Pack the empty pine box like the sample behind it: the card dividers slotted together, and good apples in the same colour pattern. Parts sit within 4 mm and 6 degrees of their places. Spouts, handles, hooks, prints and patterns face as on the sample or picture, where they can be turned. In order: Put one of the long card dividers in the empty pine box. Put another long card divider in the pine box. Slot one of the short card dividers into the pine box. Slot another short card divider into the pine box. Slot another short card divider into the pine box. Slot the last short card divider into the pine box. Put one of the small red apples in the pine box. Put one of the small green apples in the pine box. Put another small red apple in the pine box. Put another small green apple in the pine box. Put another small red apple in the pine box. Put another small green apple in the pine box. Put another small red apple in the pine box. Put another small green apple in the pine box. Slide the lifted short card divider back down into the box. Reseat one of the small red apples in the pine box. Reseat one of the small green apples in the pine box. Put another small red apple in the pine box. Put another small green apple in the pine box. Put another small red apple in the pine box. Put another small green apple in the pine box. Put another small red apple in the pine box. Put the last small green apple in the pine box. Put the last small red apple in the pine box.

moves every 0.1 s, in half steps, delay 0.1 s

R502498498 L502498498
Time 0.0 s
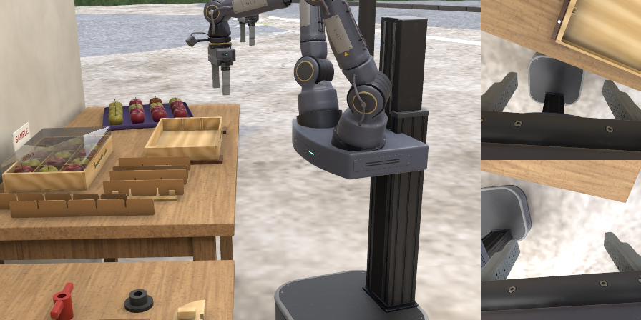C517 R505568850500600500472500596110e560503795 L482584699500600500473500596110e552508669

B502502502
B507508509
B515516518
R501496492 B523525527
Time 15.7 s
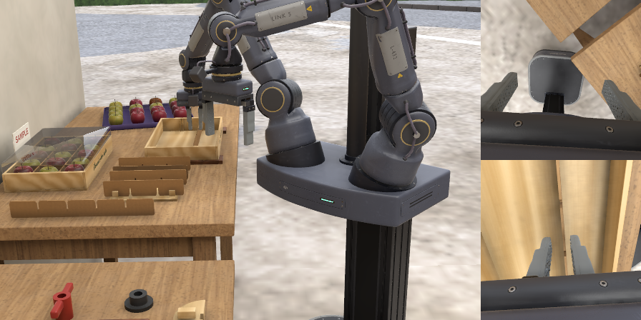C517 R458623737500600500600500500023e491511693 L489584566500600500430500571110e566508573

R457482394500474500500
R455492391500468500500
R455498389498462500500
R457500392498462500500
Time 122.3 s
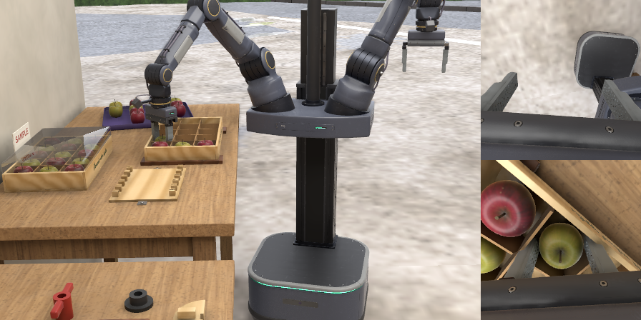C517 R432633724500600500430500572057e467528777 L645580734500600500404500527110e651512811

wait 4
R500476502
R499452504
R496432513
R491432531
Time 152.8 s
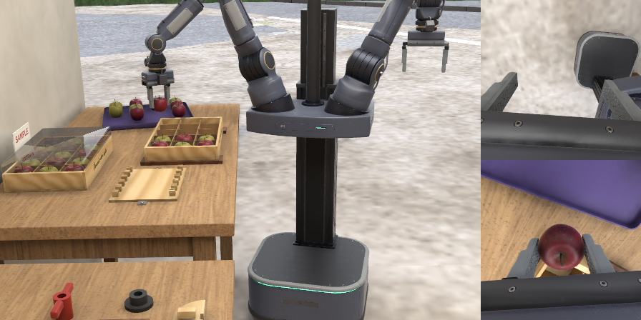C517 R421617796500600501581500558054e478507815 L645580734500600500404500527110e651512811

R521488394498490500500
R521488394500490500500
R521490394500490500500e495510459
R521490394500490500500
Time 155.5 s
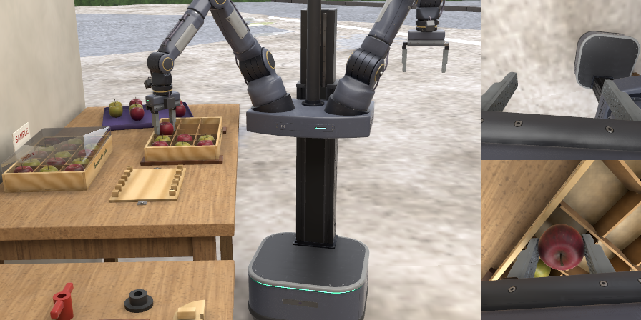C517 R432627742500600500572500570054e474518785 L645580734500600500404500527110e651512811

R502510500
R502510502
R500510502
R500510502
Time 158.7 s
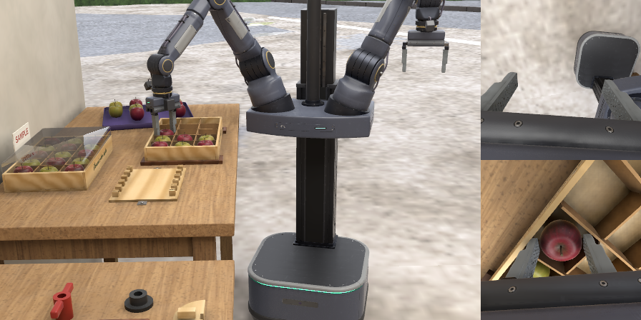C517 R432627742500600500572500570056e474518786 L645580734500600500404500527110e651512811

R472452570
R464470594502500500512
R461484605
R460492607
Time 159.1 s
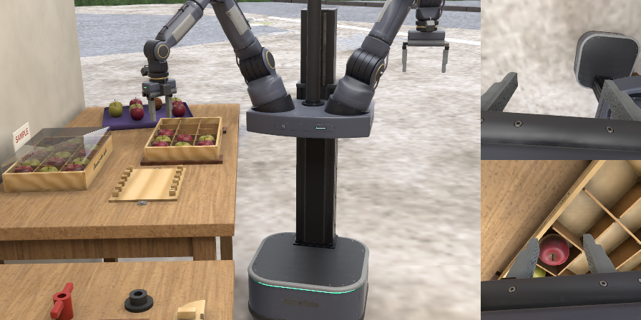C517 R428618752500600500572500570056e475513796 L645580734500600500404500527110e651512811

R460496607
R462496607
R461496605
R460496607
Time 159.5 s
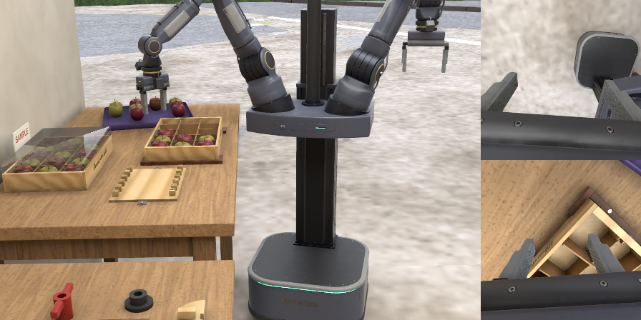C517 R419616776500600500572500570068e474511806 L645580734500600500404500527110e651512811

R461496605
R460496607
R460498607
R461498605
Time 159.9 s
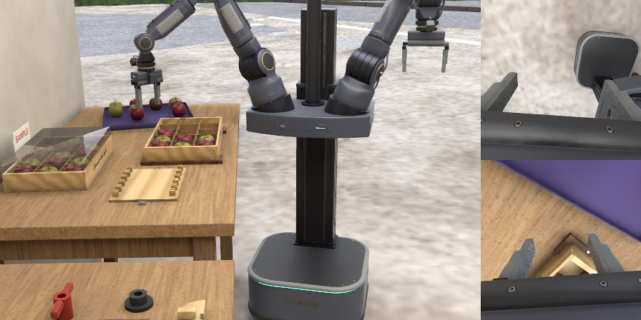C517 R411616798500600500572500570068e472511812 L645580734500600500404500527110e651512811

R460496607500500500500
R460496607
R461496605
R461496605
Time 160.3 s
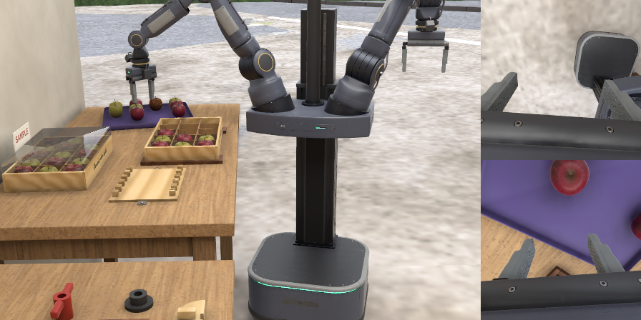C517 R402615820500600500572500570068e467513815 L645580734500600500404500527110e651512811

R461498605
R463502601
R467508592
R470514582
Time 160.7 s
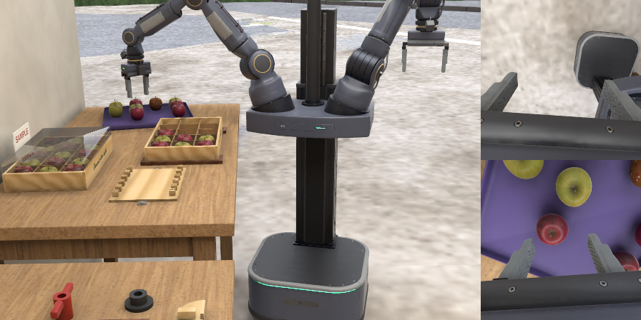C517 R394615840500600500572500570068e459519817 L645580734500600500404500527110e651512811

R478520557
R488524535
R496516512
R499506504
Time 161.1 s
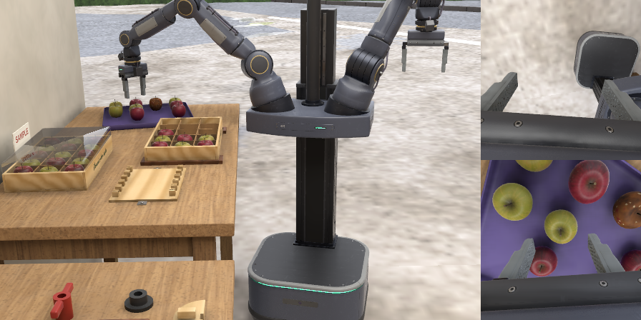C517 R389619853500600500572500570068e451526821 L644580734500600500404500527110e651512811

hold
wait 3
R502498498
R504498499
hold
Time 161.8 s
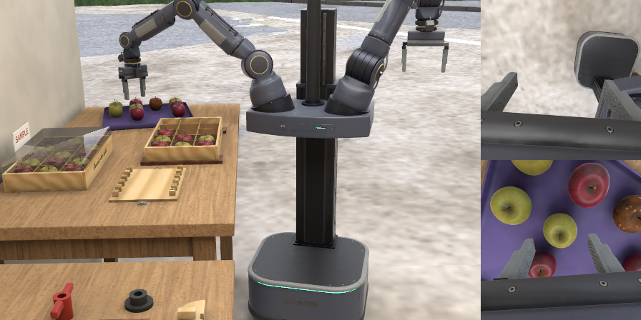C517 R389620853500600500572500570068e451526821 L644580734500600500404500527110e651512811

hold
hold
R500516498
R501534496
R501552496
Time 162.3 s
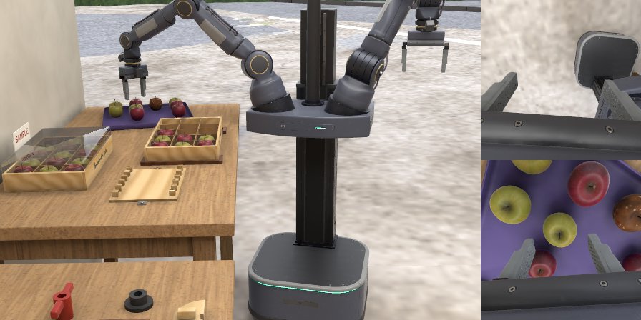C517 R389621853500600500572500570068e451527821 L645580734500600500404500527110e651512811

R500554500
R502550500
R502534500
R502516500
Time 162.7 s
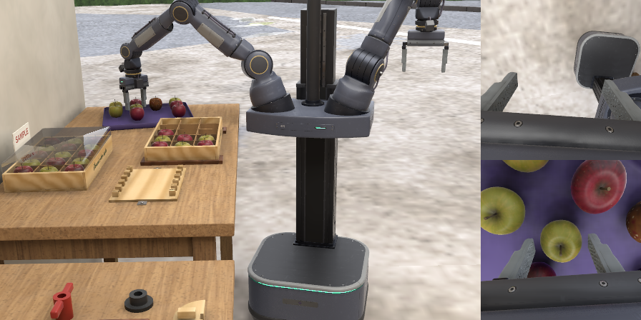C517 R389631853500600500572500570068e447531821 L644580734500600500404500527110e651512811

hold
R502498500
R502498500500500500480
hold
hold
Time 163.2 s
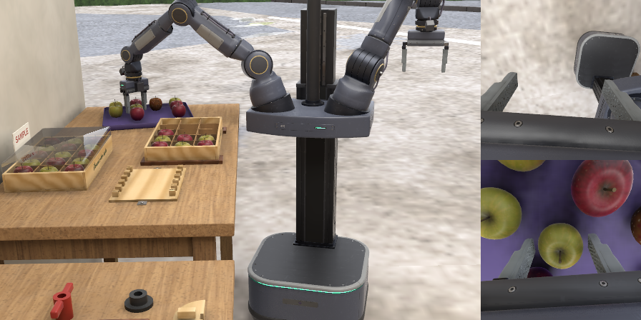C517 R389634853500600500572500570068e446532821 L644580734500600500404500527110e651512811

hold
hold
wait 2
R500498500500500502493
R500498500500500502504
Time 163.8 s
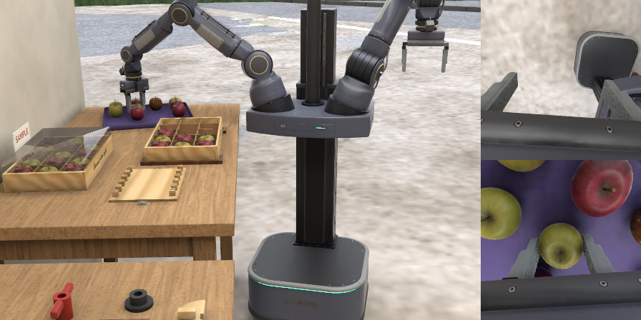C517 R389634853500600500572500570054e446532821 L644580734500600500404500527110e651512811

hold
hold
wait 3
R502478500
R502454498
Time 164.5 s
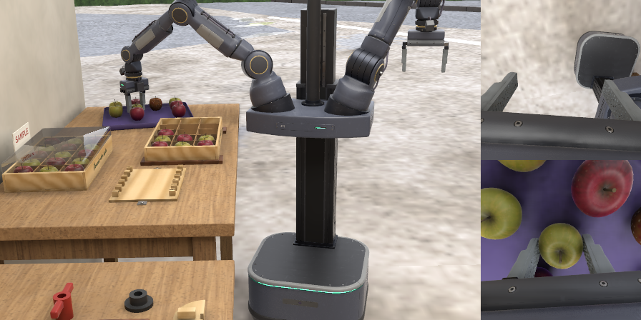C517 R389634853500600500572500570054e446532821 L644580734500600500404500527110e651512811

R503430496
R508424487
R522428463
R539448435
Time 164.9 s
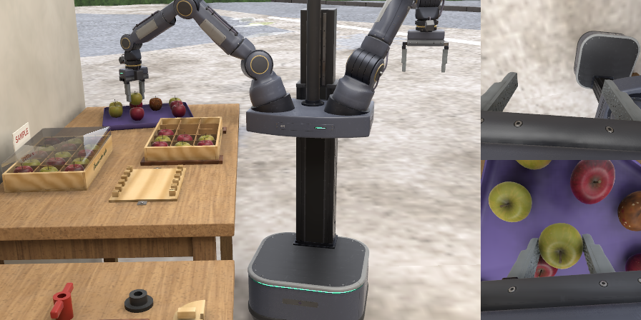C517 R390622852499600500572501570054e451526820 L644580734500600500404500527110e651512811

R549468413
R554484405
R555492402
R555494402
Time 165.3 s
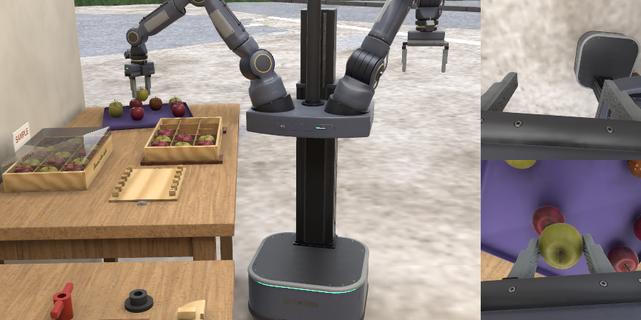C517 R400615834499600500572500570054e463516817 L645580734500600500404500527110e651512811

R555496402
R555496402
R555496402
R555496402
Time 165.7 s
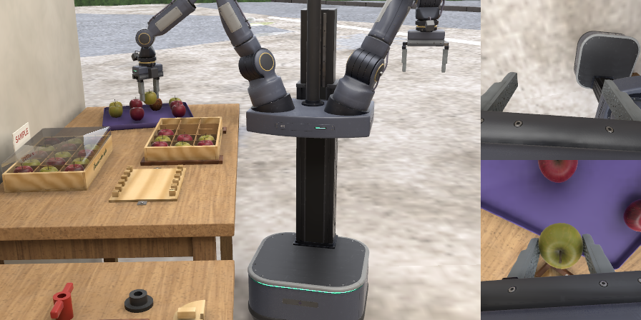C517 R411614813499600500572500570054e473509817 L645580734500600500404500527110e651512811

R555496402
R555496402
R554494403
R555494402
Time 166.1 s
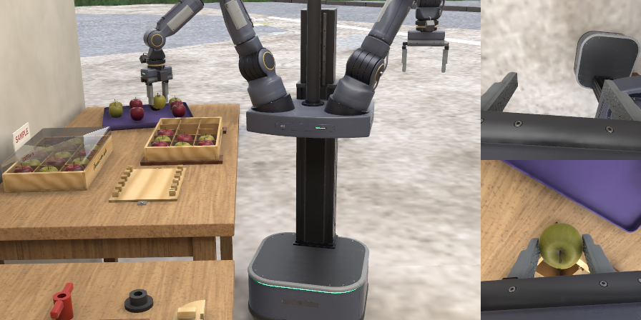C517 R422613793499600500572500570054e478507819 L645580734500600500404500527110e651512811

R557496402
R555498402
R554496403
R554496403
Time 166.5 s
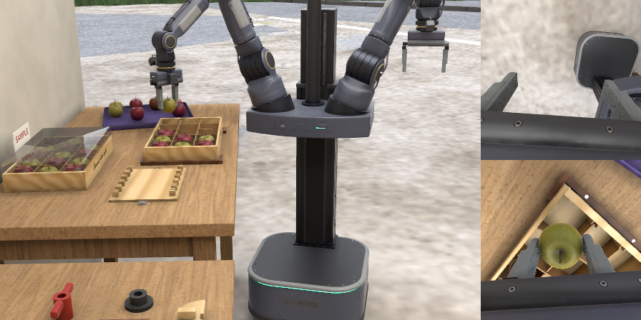C517 R433613773499600500572500570054e479507815 L645580734500600500404500527110e651512811

R554496403
R552500405
R549506411
R543516420
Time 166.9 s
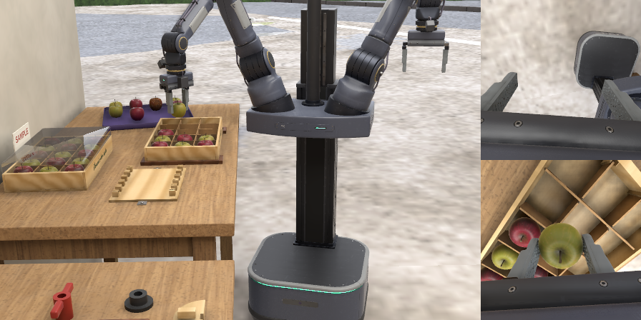C517 R442613756499600500572500570054e480508807 L645580734500600500404500527110e651512811

R532534440
R523548461
R511552482
R503542496
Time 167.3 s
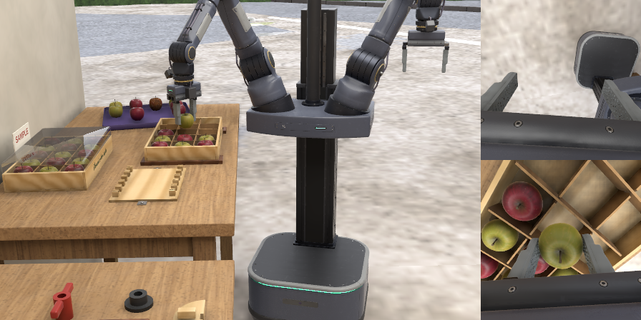C517 R450621742499600500572500570054e480511795 L645580734500600500404500527110e651512811

R500522502
hold
hold
hold
hold
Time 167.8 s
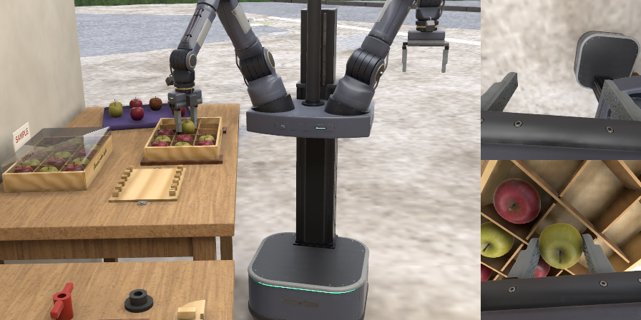C517 R450625741499600500572500570054e479513791 L645580734500600500404500527110e651512811

hold
R499498504
hold
R499498504
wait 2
R500502502
R500506502
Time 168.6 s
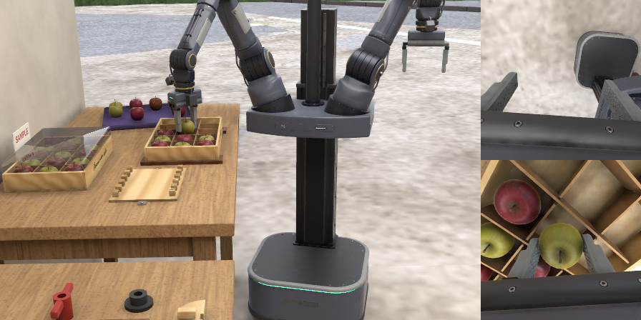C517 R450625742499600500572500570054e478513791 L645580734500600500404500527110e651512811

R499510504
R499510504
R499510504
R502510502
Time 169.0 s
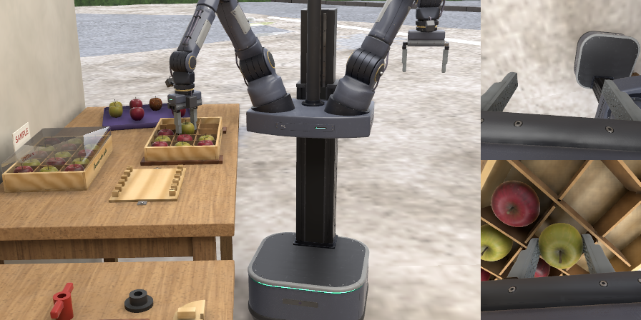C517 R450627742500600500572500570054e478513790 L645580734500600500404500527110e651512811

R502510502
R502512502
R500512502
R500510502
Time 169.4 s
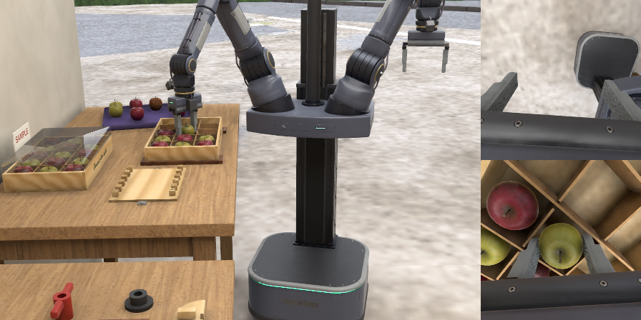C517 R450629742499600500572500570054e477514789 L645580734500600500404500527110e651512811

R500508502
R502510502
R502512502
R500512500500498500510
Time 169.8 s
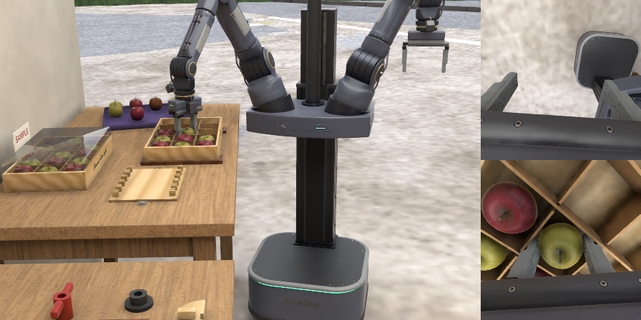C517 R450632742500600500572500570054e477515787 L645580734500600500404500527110e651512811

R500506502500498500503
R500500502
hold
hold
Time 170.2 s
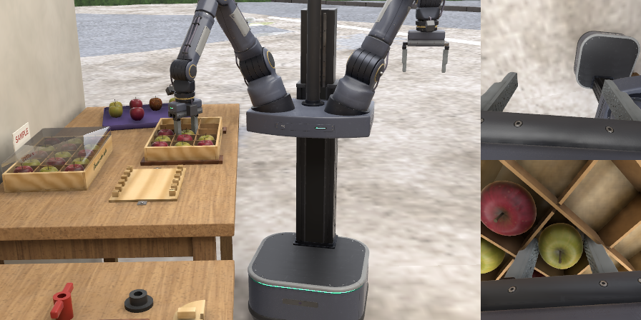C517 R450633742500600500571500570060e476516786 L645580734500600500404500527110e651512811

hold
hold
hold
hold
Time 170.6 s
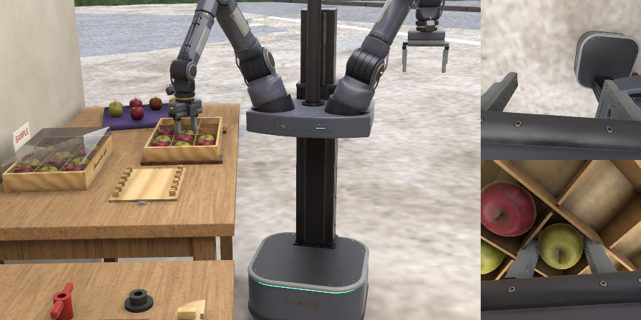C517 R450633742500600500571500570057e476516786 L645580734500600500404500527110e651512811

hold
R500478502
R499454504
R498436512
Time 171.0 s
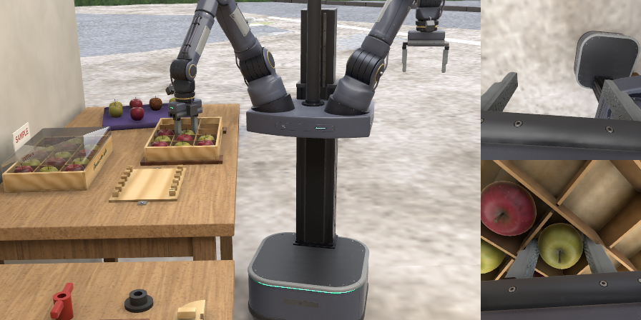C517 R450632742500600500571500570057e477515787 L645580733500600500404500527110e651512811

R497432528500498500500
R493444556500488500500
R487462579500476500512
R484482599504466499500
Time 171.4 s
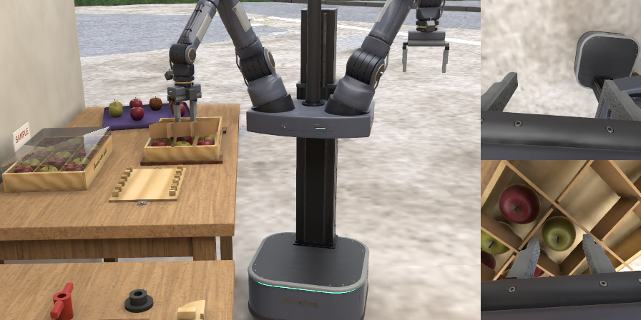C517 R450621744499600499571501571055e480510798 L645580733500600500404500527110e651512811

R477500618510462500500
R497500508498500500500 B500500500
R501502482496506499500 B500500500
R512486441490504500480
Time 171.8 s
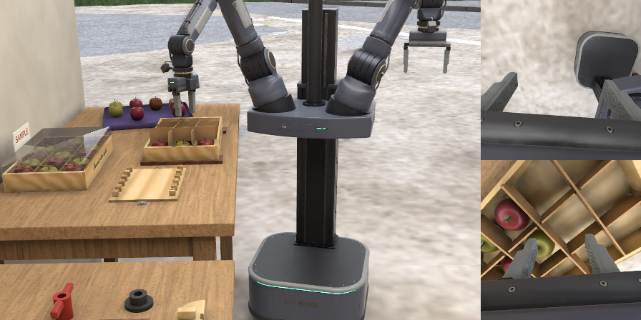C517 R448616757501600496558503581068e480507810 L645580734500600500404500527110e652513812

R513490460496500501500
hold
hold
hold
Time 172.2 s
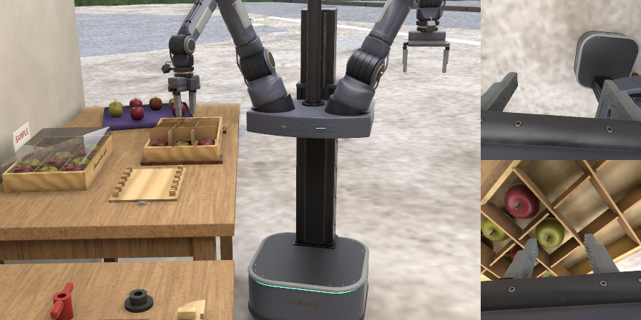C517 R450614749501600492559506580053e480507807 L645580733500600500404500527110e651512811

R500500500500498500464
R502502502500486502500
R504504503497474504500
R507506505497466504500
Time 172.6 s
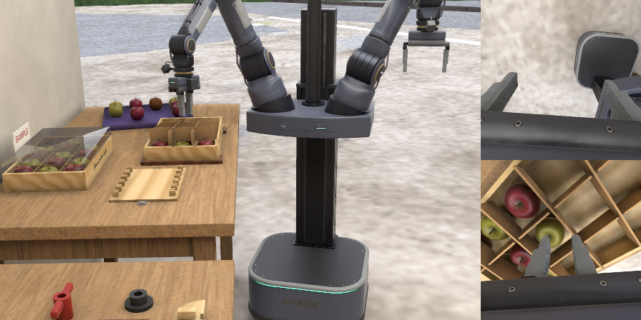C517 R450614749500600492556506583020e480507807 L645580734500600500404500527110e651512811

R511510508497464504500
R515514510497464504500
R515514508497464506500
R515512508497464506500
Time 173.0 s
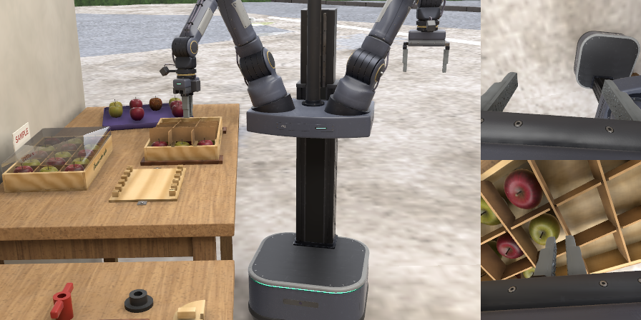C517 R452617750500599490534509593012e480507808 L645580734500600500404500527110e651512811

R513512508497464504500
R509510508497466504500
R507506505499468504500
R504502503499478504500
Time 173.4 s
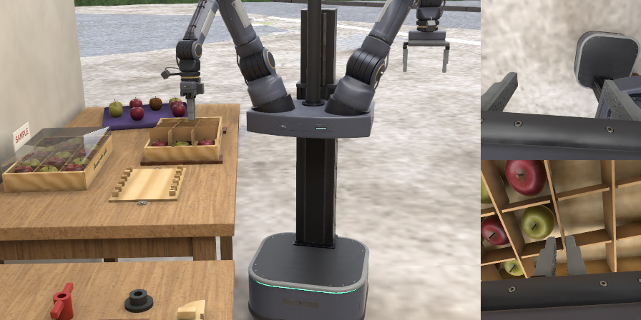C517 R454619751500599488513512599012e479507809 L645580734500600500404500527110e651512811

hold
hold
hold
R500510502
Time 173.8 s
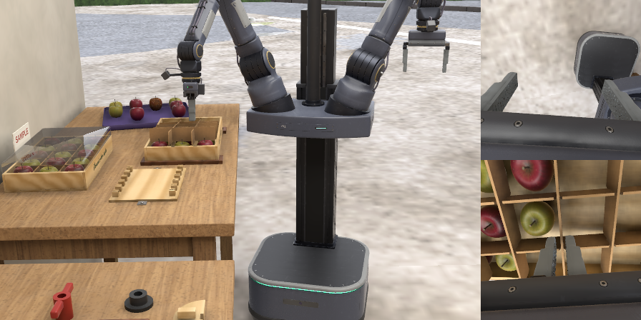C517 R455620751499599488500512599012e479507809 L645580734500600500404500527110e651512811

R500522500500502498500
R500528500
R500526498
R502520500
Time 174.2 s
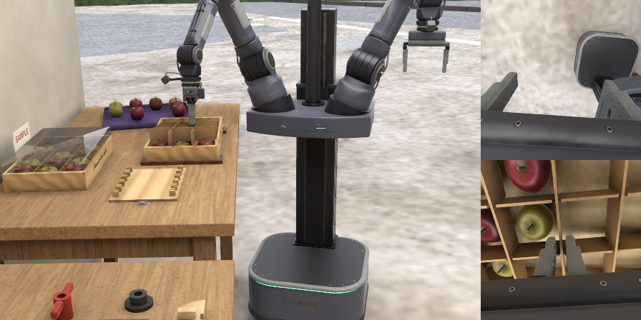C517 R454623751500599488501512599012e478508807 L645580734500600500404500527110e651512811

R500514500
R500506500
hold
hold
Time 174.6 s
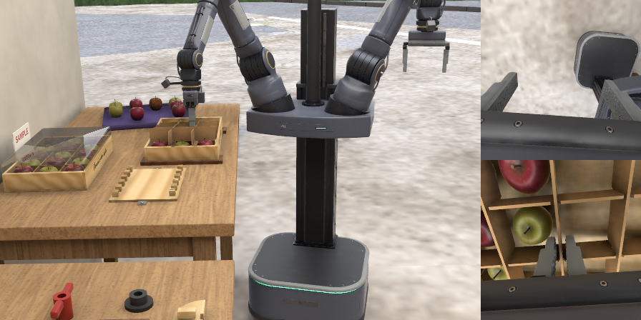C517 R455627751500599488501512599012e477509804 L645580734500600500404500527110e651512811

R500498502498500500488
hold
R500498502500500500500
hold
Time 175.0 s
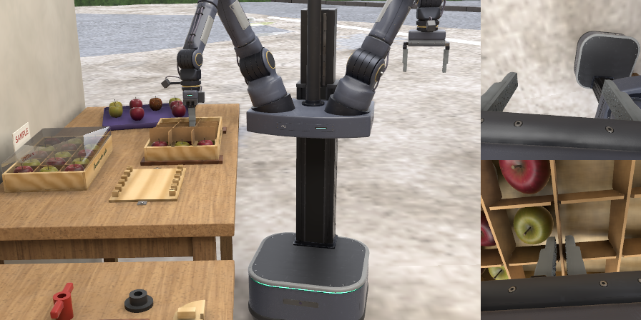C517 R455626751500599487501513599004e477509804 L645580734500600500404500527110e651512811

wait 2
R502500502
hold
R503502505
R501502506
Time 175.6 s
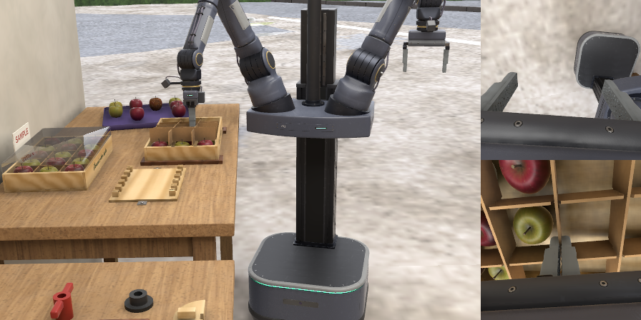C517 R455627751500599488501512599002e477509804 L645580734500600500404500527110e651512811

R501502506
R499502504
R502504502502502498500
R502506502504502499500
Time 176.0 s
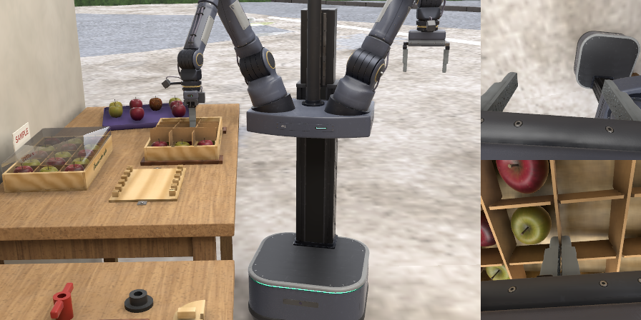C517 R455627751500599488501512599002e477509804 L645580734500600500404500527110e651512811

R502508500506500499500
R500506500
R500508500506500499500
R500508500506500499500
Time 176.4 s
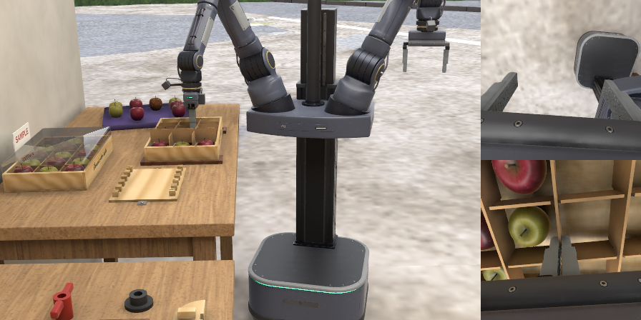C517 R455628751500600491501509600002e477510802 L645580734500600500404500527110e651512811

R500508500506500501500
R500508500506500501500
R500508500506500501500
R500508500506500499500
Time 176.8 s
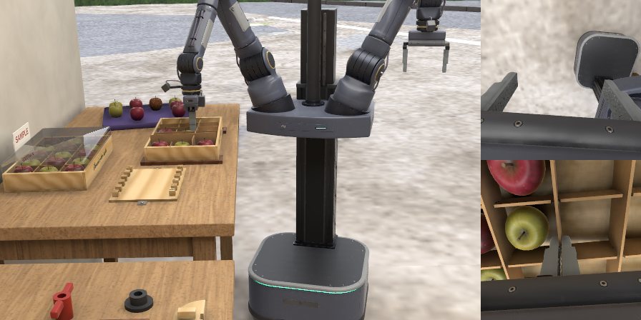C517 R455630751500600496501504600002e477511798 L645580734500600500404500527110e651512811

R500506500
R502506500502500500500
R502504502502500500500
hold
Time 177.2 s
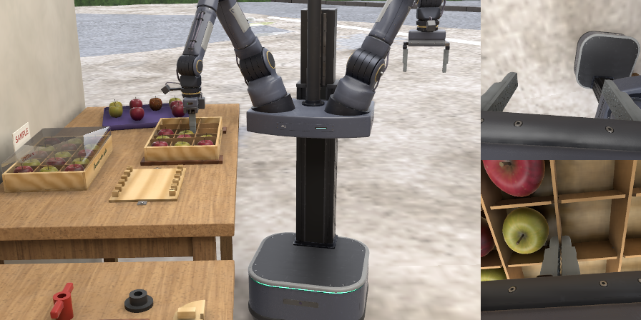C517 R455631751499600500501500600002e476512796 L645580734500600500404500527110e651512811

hold
R500502502500500498510
R500502502500500498506
hold
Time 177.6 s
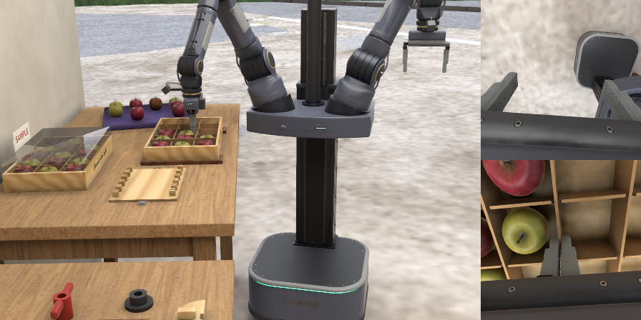C517 R455632751499600500501500600002e477512795 L645580734500600500404500527110e651512811

hold
hold
hold
R502494500
R502476502
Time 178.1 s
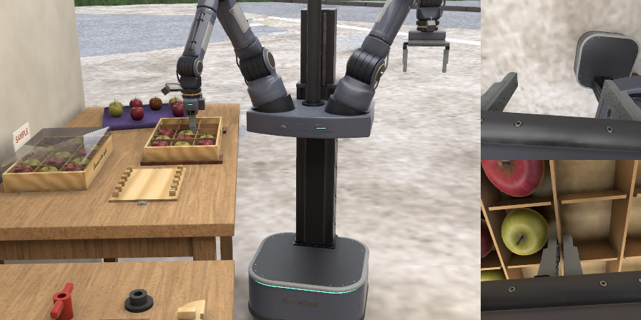C517 R455632751500600501501499600006e476512795 L645580734500600500404500527110e651512811

R500456500498498500500
R498448489498494500500
R496450477500486500500
R493464466500474500500
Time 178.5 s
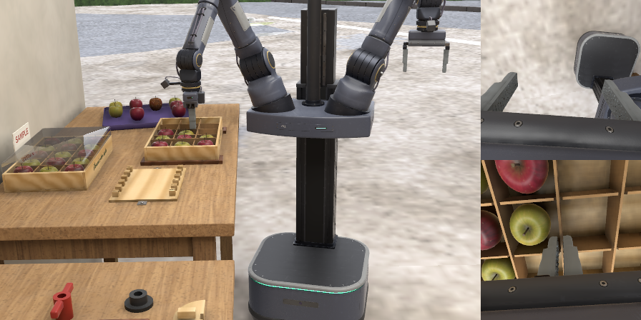C517 R455625750500600500500500600006e478510800 L645580734500600500404500527110e651512811

R492476462500466500540
R492486462500462500540
R492490462500460500540
R492492460500458500540
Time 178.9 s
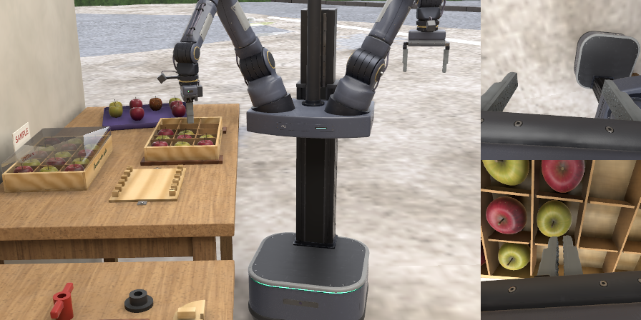C517 R453619743500600500479500598006e477511798 L645580734500600500404500527110e651512811

R492492460500460500540
R495494459500460500540
R492496460500462500533
R492500460500460500500
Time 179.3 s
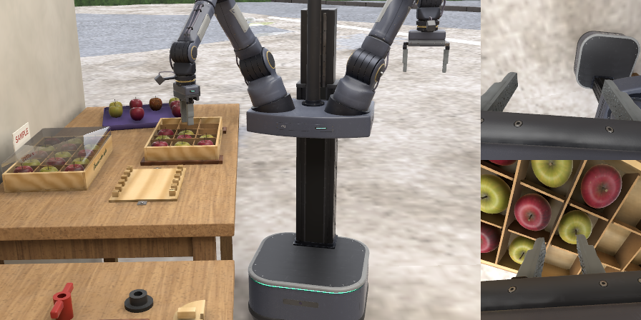C517 R452618734500600500452500588047e475513793 L645580734500600500404500527110e651512811

R492502462500464500500
R493510466500474500500
R494516473498486500500
R498514486
